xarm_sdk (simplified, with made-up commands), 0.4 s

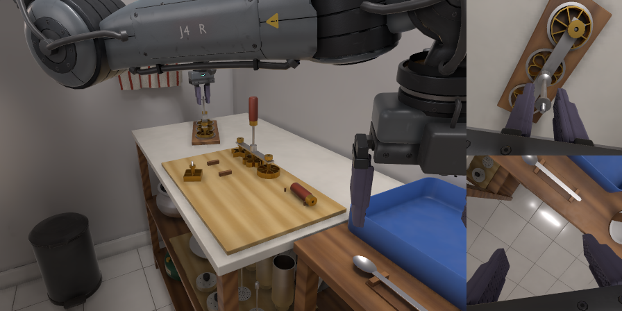R 529 -377 237, 9 13 -99, 96 -28 5, 94. L 230 625 142, 2 2 -100, -91 -40 -3, 26. Base. Camera 347 -641 417, 0 92 -38, 100 -1 -3
right.set_servo_cartesian([529.4, -377.1, 237.5, 177.2, -8.3, 74.1])
right.set_gripper_position(850)
left.set_servo_cartesian([230.3, 624.7, 142.5, -178.5, 0.8, -66.1])
left.set_gripper_position(239)
base.move(0.0, 0.0, 0.0)

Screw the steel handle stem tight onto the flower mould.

right.set_servo_cartesian([529.4, -377.3, 237.5, 177.2, -8.3, 74.1])
left.set_servo_cartesian([230.5, 625.4, 144.6, -178.3, -0.2, -20.3])
